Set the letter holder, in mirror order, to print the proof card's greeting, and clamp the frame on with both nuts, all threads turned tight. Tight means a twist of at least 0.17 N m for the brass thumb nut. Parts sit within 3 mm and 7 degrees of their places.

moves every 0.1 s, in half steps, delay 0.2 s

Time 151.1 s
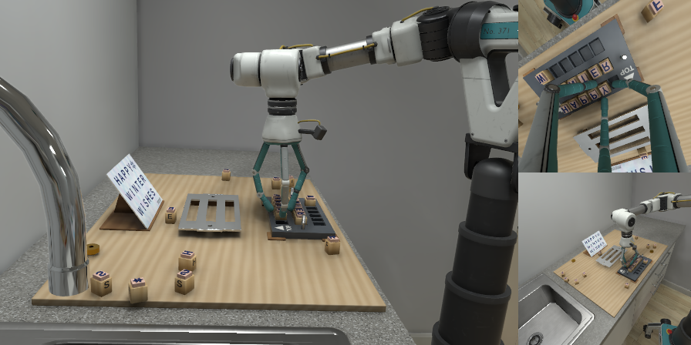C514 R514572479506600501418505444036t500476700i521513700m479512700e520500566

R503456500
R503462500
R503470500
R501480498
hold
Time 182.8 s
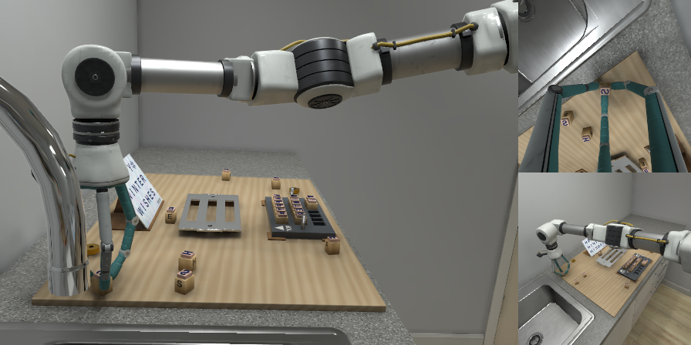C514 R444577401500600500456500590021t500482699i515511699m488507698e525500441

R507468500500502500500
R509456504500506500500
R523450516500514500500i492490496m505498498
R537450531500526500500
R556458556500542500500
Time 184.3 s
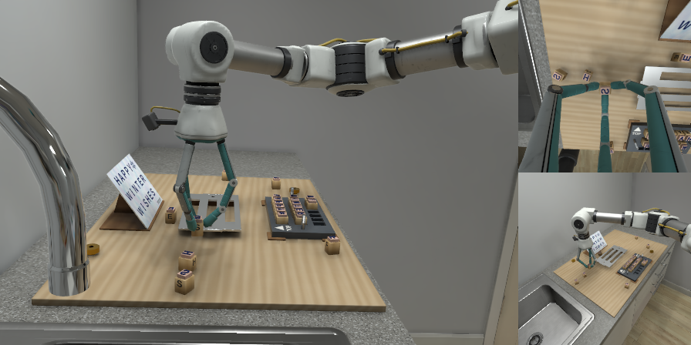C514 R477565435499600500546500589020t500482699i516510699m490507698e548497490

R608494606500588500500
R610494604500586500500
R610496604500586497500t500509498i490490496m504497499e598340539
R610496607500586497500t500510497i488489495m506497498e595354522
R610496607498586499500t500509497i489489495m504497498e595374512
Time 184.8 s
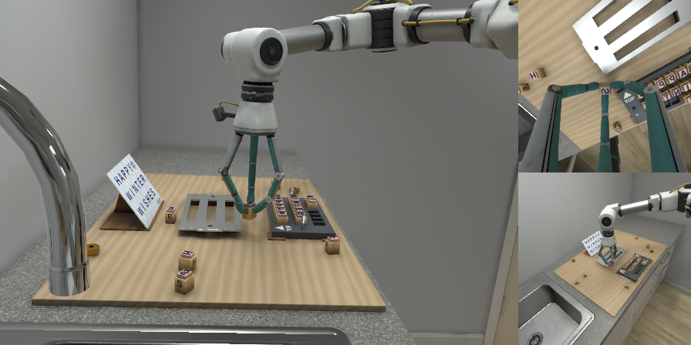C514 R501565460499600501592501540020t500482699i516510699m490507698e573464511

R607496608500586500500t500508497i491491496m502499499
R605496604500584500500
R593500593500574500500t500508498
R578502576498562499500
R559506555498544499500
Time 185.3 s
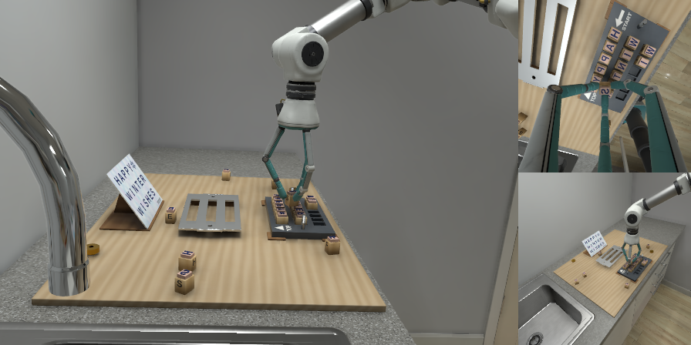C514 R523565482499600500598501480021t500482699i516510699m489507698e593440512

R539506535501530498500
R521504518501516498500
hold
hold
hold
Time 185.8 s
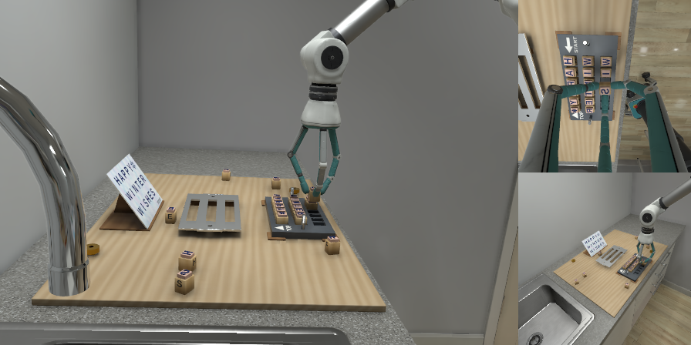C514 R533566492500600500589500455021t500482699i516510699m489507698e598435511

hold
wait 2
R500498497m501498500
hold
R500498497
hold
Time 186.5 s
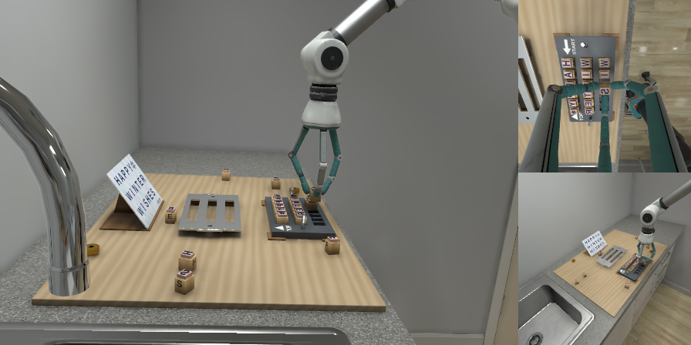C514 R533566492500600500589500454021t500482699i516510699m488507698e598435511

hold
R501504496
R501510496500498503500
R501518496
R502524497
R504526498500498503500i491490496m503499499
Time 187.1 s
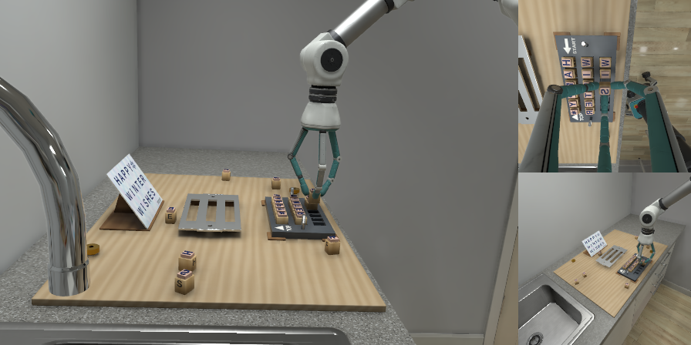C514 R532568492500600500589501455021t500482699i516510699m488507698e597435512

R504526498
R504522498501500506500
R505518496500500507500
R505512496499500509500
R504508498500500507500
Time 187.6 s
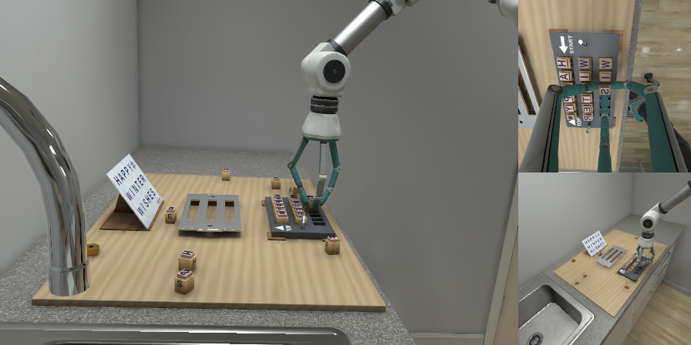C514 R533573492497600500590502456021t500482699i516510699m488507698e596437512

hold
R501500498500500503500
R501498498t500509497i491489496
Ri490488496
Rm503498499
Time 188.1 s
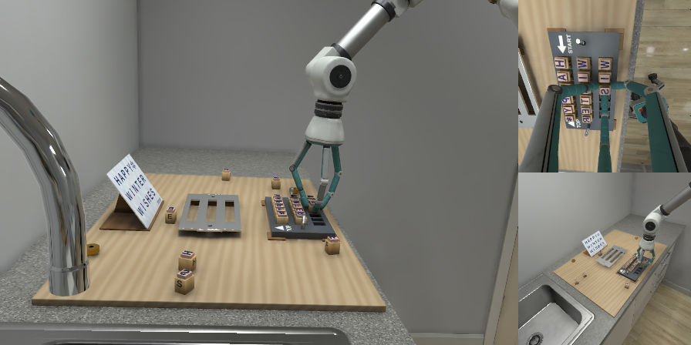C514 R533575492494600500589506456021t500482699i516510699m488507698e596437512

Ri491489496m504498499
Rt500505499i495494498m502499499
Rt500499500i499500500m499500500
Ri501500500
Rt500498500i501500500m498501500
Rt500498500i502500500m498501500
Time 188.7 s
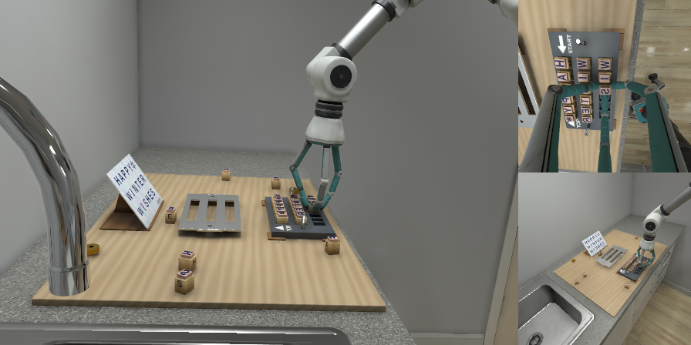C514 R533575492494600500589506456023t500481699i516511699m488507698e596437512

Rm498501500
Rm499501500
Rm497502501
Rt500499500m496502501
Ri501500500
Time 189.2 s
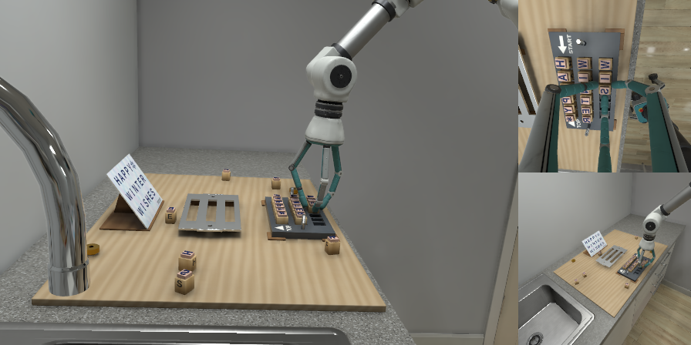C514 R533575492493600500589506456027t500479699i518512700m485509698e596437512

Rm498501500
hold
R502492497
R502486497
R502478497t500497501i502501500m497501501
R502472497
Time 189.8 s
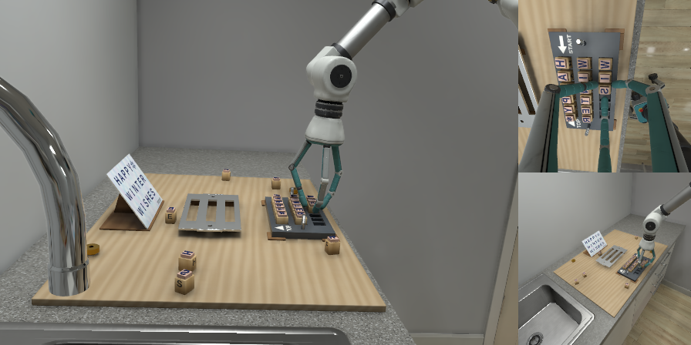C514 R533574492494600500589506456031t500478699i519512700m481511699e597437512

R501468496t500498500e516498502
R497468490m499501500
R484474478500504500500
R469482460500506500500
R449492438500510497500
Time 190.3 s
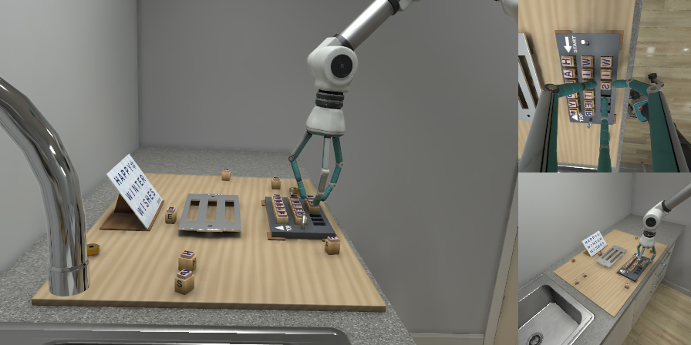C514 R532569491493600500589506456036t500475699i521513700m479512700e599435512

R428496418500512497500
R416498402500516497500
R407498390500518497500e409590503
R403498385498518499500
R400498383498518499500
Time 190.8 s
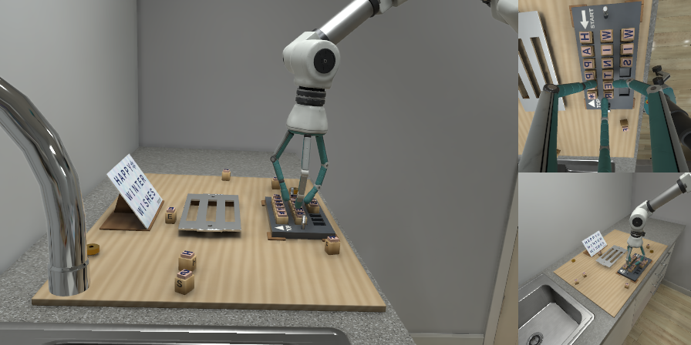C514 R518568475495600500585504447037t500475699i521513700m478513700e585443511

R400496383498518499500
R401496381500518497500
R401496384501520498500
R403496382501520498500
R404498384501520498500e404664398
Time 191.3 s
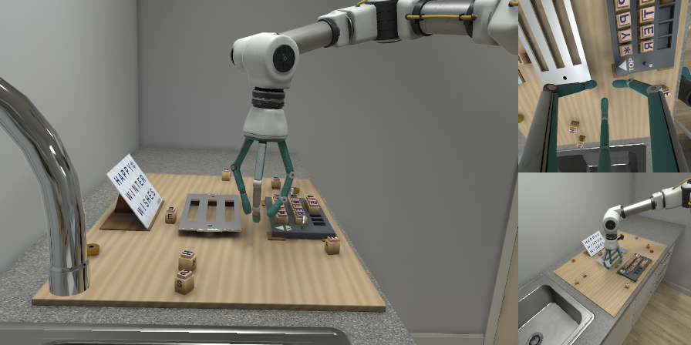C514 R499568453497600500579502438037t500475699i521513700m478513700e569469510

R405496382501518498500
R412498389501516498500
R424500403500514500500
R442502426500510500500
R460504449502508501500
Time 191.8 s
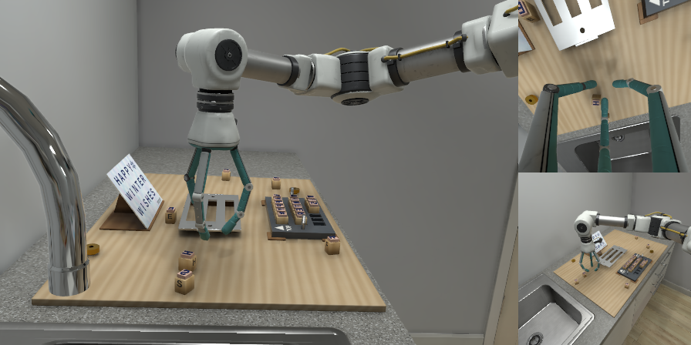C514 R477568428500600500569500427037t500475699i521513700m478513700e546505484

R478504469
R489502485
hold
R501498498499500502500
hold
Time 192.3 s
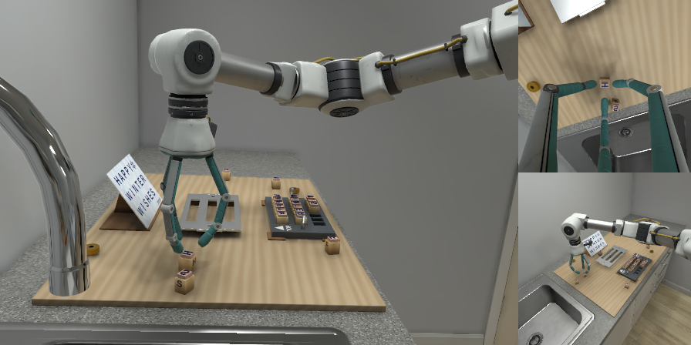C514 R471569421500600501566501425037t500475699i521513700m478513700e541507476

hold
hold
hold
R504496501
R506496502
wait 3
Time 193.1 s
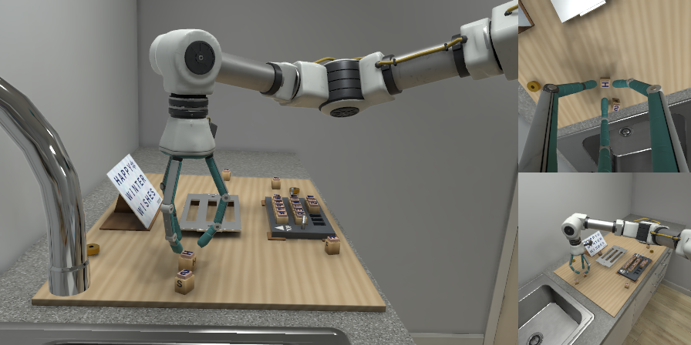C514 R471569421499600500566500425037t500475699i521513700m478513700e542507477

R503504500
R504510501
R504520501
R506526499500498500500
R506528499
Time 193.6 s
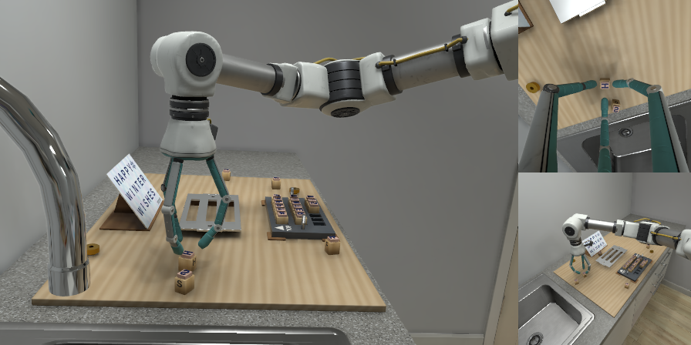C514 R472570422499600500566500425037t500475699i521513700m478513700e542508477

R504524498t500502500i497498500m503498500
R503518500500500500500t500508500i495497500m505497500
R503512500t500505500m505497500
R503506500t500505500i495497500m505497500
Rt500501499i498498499m502499499
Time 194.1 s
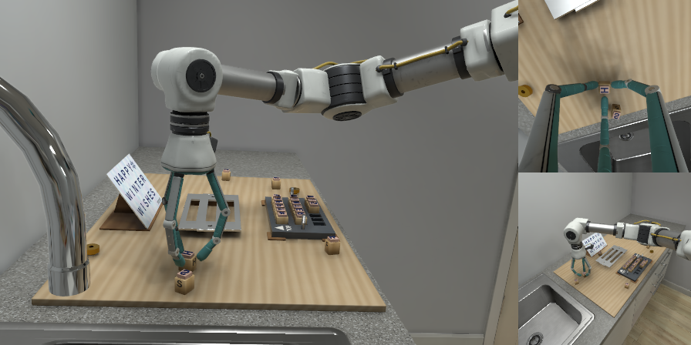C514 R472576422500600500567500425028t500480699i518511700m482510700e542509477

Rt500505498i493495497m506497497
Rt500509497i488492495m510494496
Rt500511497i487491495m511493496
Ri488490496m509495497
Rt500507499i492492498m504498499
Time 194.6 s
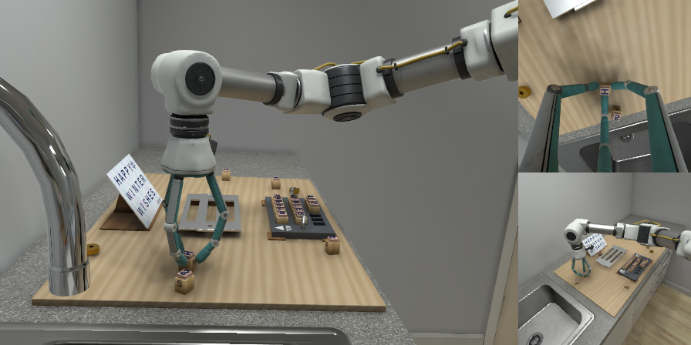C514 R472577422500600500567500425020t500482699i515511699m488507698e542510477

Ri492492497
Rt500507498
Ri492492497
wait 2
R503492500
R503482500i493491497m505497498
R504468501
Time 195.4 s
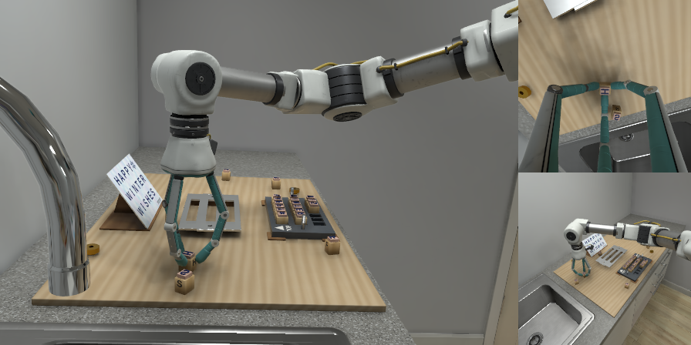C514 R472577422500600500567500425021t500482699i516510699m488507698e542510477

R509458504
R520452517500498500500
R534450532500494500500
R556456553500490500500
R573466573500488500500
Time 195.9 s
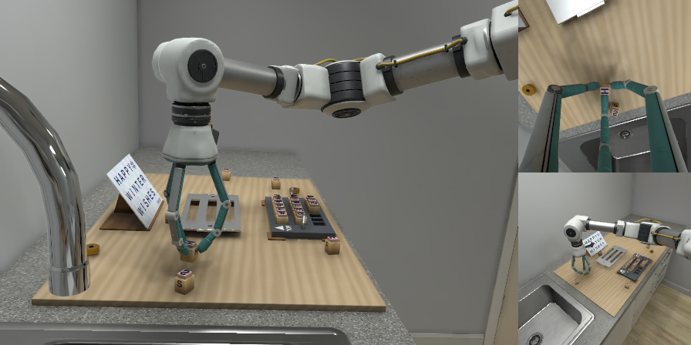C514 R473570423500600500567500426021t500482699i516510699m488507698e544506480

R590480590500486500500
R600488600501484498500
R607494605501482498500
R608496606500482497500t500508498i491490496m505496498
R608496606498482499500t500509497i490489495m507495497
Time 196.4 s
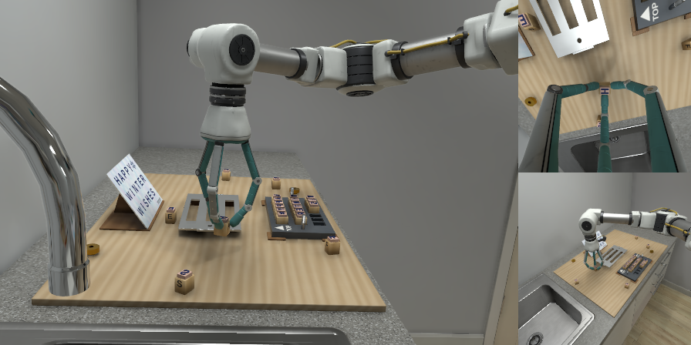C514 R489565440499600500574501432021t500482699i516510699m488507698e559491501

R608494606498482499500t500511497i489488495m508495497e591290541
R608494606500482500500
R607494608500484500500
R606494609500484500500t500509497i491490496m505497498
R604496605500484497500t500507498i493491497m502498499
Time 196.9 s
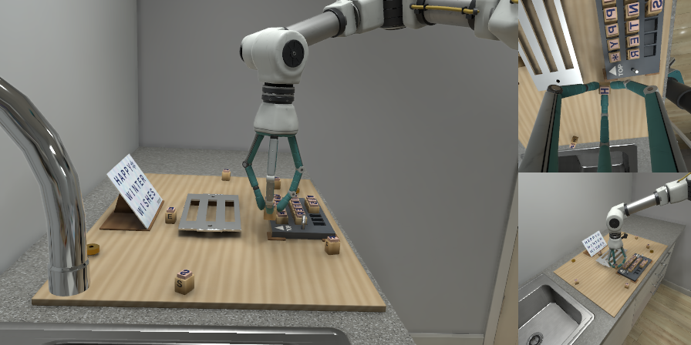C514 R509566460499600500582501442020t500482699i516509699m489506697e574458511

R592500591500486497500
R578504576498488499500t500508498
R556506556500490500500
R537506537
R521504518
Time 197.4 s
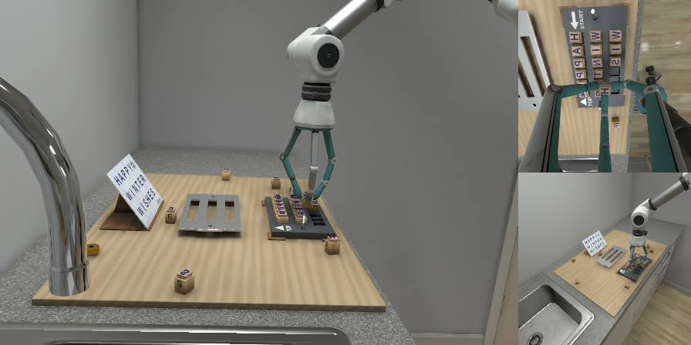C514 R529566481500600500587500451021t500482699i517509699m488507698e592436510

hold
R504498501
hold
hold
hold
hold
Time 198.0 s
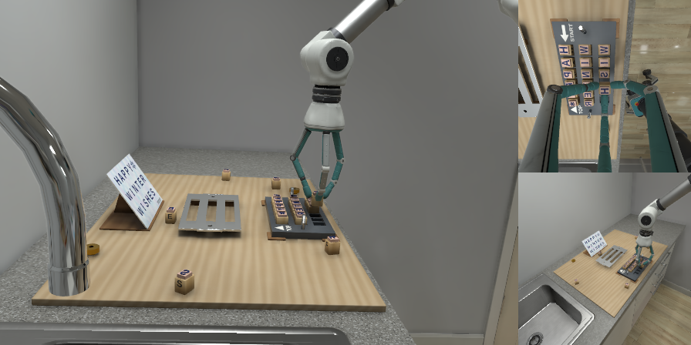C514 R533567486500600500589500454021t500482699i517509699m488507698e596434510

hold
R501498496
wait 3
R501504498
R501510498
R500518497i492491497m501498500
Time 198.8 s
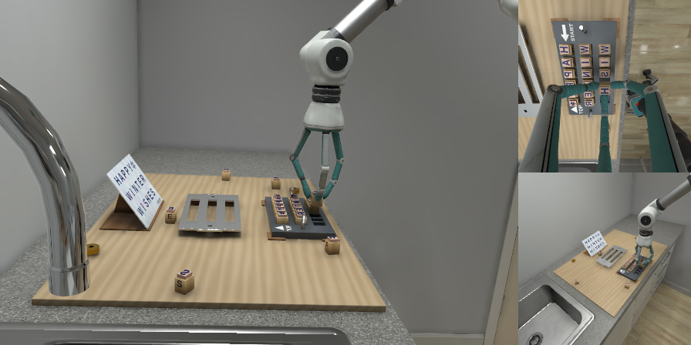C514 R533567486500600500589500454021t500482699i517509699m488507698e595434510

R501522496
R502524497502500501500
R504522498502500504500
R506520499501500506500e500516507
R507516497500500507500
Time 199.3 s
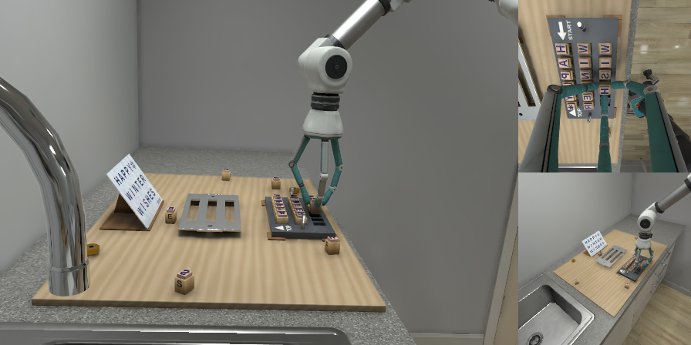C514 R533571486500600500589501454021t500482699i516509699m488507698e593436511

R505512496499500509500
R504508498500500507500
R504504498
R502502497500500503500
hold
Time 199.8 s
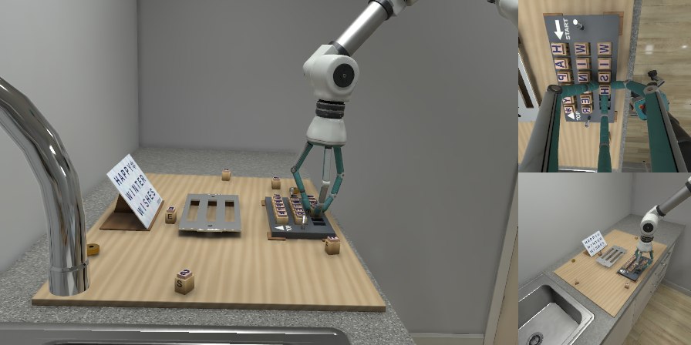C514 R533574486495600500589505454021t500482699i516509699m488507698e594437511

hold
hold
Rt500504499i496495499m501499500
Rt500501500i500500501m500501500
Rt500499500i501500500m499500500
Rt500498500i501500499m498501500
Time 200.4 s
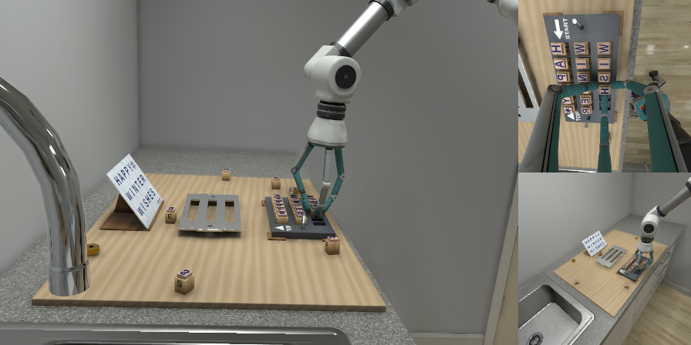C514 R533575486494600500588506454022t500482699i517510700m488507698e594437511

Rt500497500i502500499m497501500
hold
hold
Rm497502500
Rm497502501
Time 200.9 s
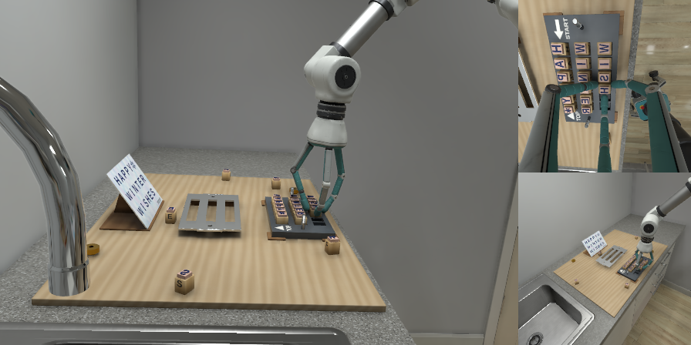C514 R533575486494600500588506454028t500478699i519511699m485508698e594437511

Rm497502501
R501496498
hold
R501492498m499501500
R502486497
R504478498t500497500i502502500m497502500
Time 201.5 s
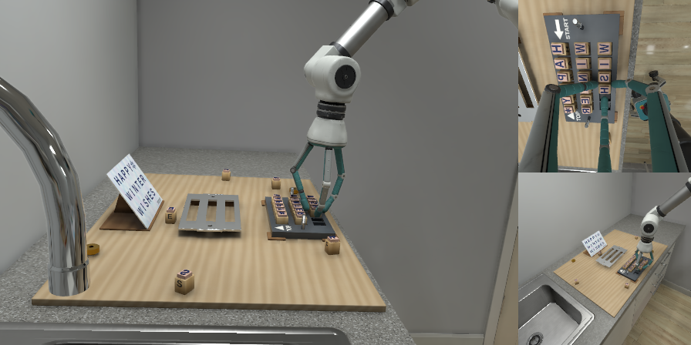C514 R533575486494600500588506454031t500478699i520511699m481510699e594437511

R504472498
R498468499500502500500
R492468497500506500500
R476474495500514500500
R454484492498526499500
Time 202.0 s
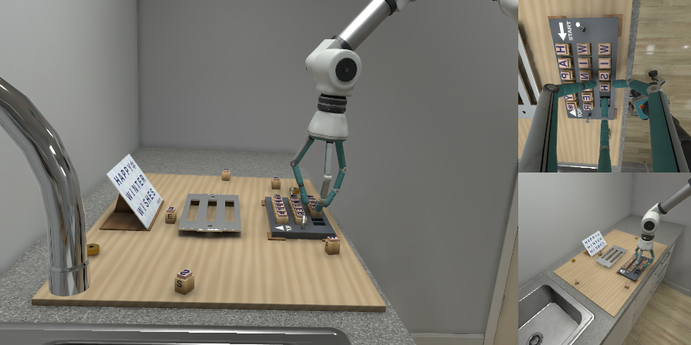C514 R533570486494600500588506453037t500475699i521513699m478513699e596434511

R427492489497542498500
R397496485497558498500
R374498483497572498500
R359498479497580498500e412594503
R353498478497584498500
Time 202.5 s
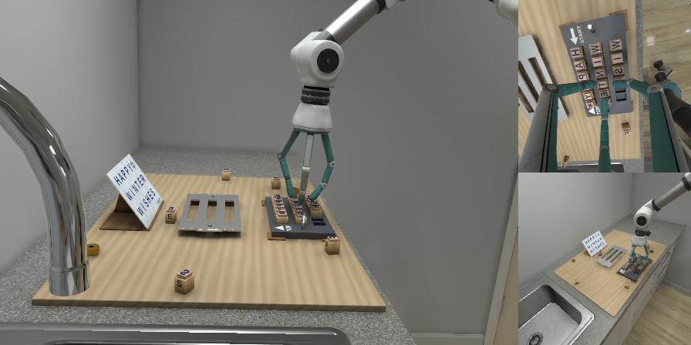C514 R522568484495600500577504436037t500475699i522513699m478513699e590438510

R350498478498586499500
R352498479498586499500
R355498481498586499500
R359498484498586499500
R363498485498586499500e402698414
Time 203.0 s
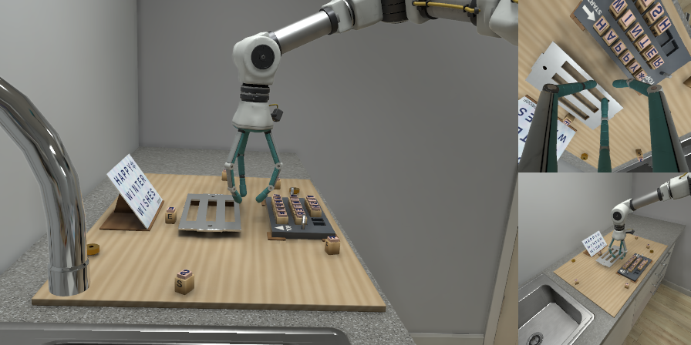C514 R489568480498600500522501403037t500475699i522513699m478513699e568470509

R370498482501580498500
R383498477503568500500
R405500478503554500500
R435500485504538501500
R461500492503524502500
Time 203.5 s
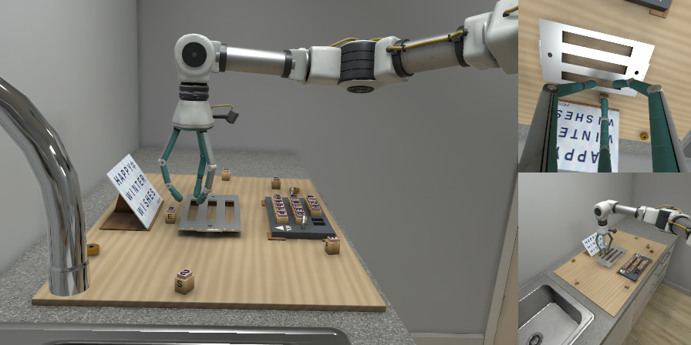C514 R461569477501600499466499406037t500475699i521513699m478513699e549499490

R482498497
hold
hold
hold
hold
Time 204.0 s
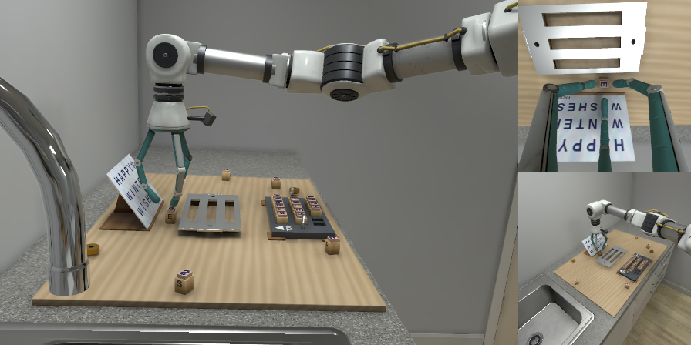C514 R454569475500600500453500412037t500475699i521513699m478513699e544500484

hold
hold
R506496499
R507496500
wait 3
R506502499500502500500
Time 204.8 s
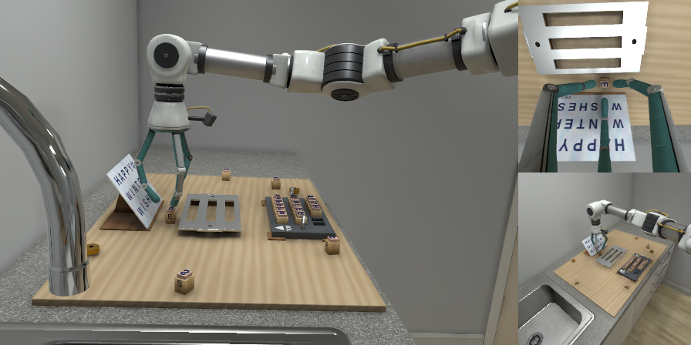C514 R454569476500600500453500412037t500475699i521513699m478513699e545500485

R506510499
R507518500500504500500
R506524499
R506526499
R506524499t500502500i498499500m502499500
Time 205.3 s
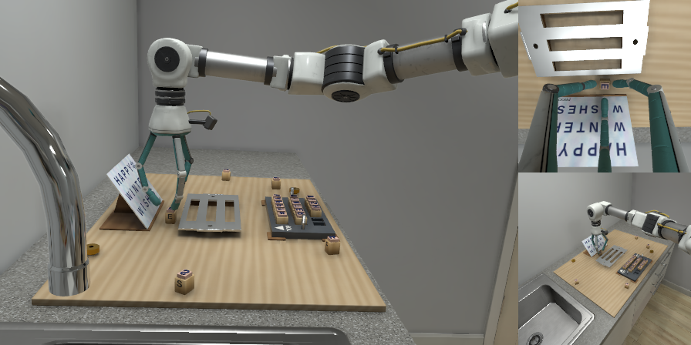C514 R455572476500600500452500412037t500475699i521513699m478513699e545500485

R506518499t500508500i493496500m507496500
R504512498t500502500i498498500m503499500
Rt500506499i492495498m508495498
Rt500509497i488493496m512493496
Rt500512496i486492495m513492495
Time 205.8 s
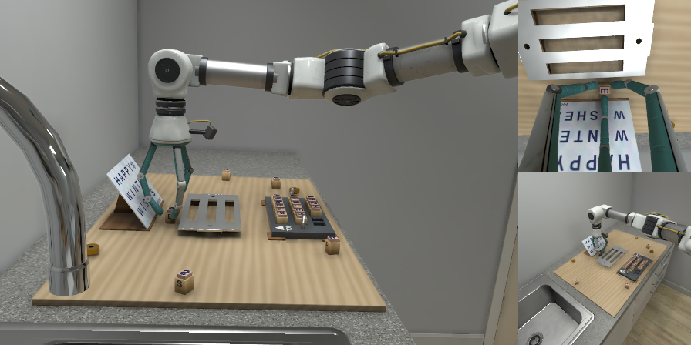C514 R455576476500600500452500412028t500479699i518510699m483510699e545502484

Rt500511497i488490496m509495497
Rt500507499i492492497m504498499
hold
Ri493492497
Rt500507498m505497498
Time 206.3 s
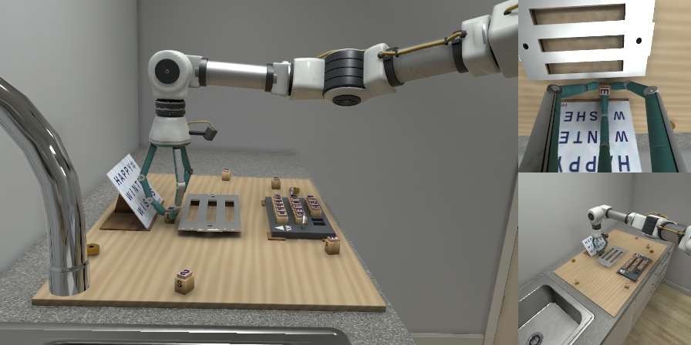C514 R455577476500600500452500412021t500482699i515510699m488507698e545502484

hold
hold
R504492498
R506484499i493491497m505498499
R506472499
R508460499500498500500
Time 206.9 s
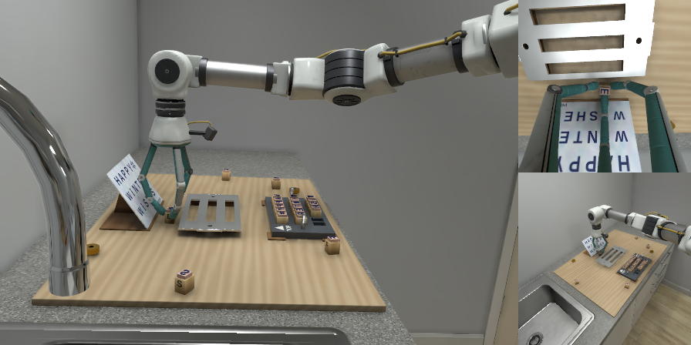C514 R455577476500600500452500412021t500481699i515510699m488507698e545502484

R520454500500490500500
R537452500500480500500
R564456504500466500500
R586462503500452500500
R610474505500438500500t500508498i492490497m504497498
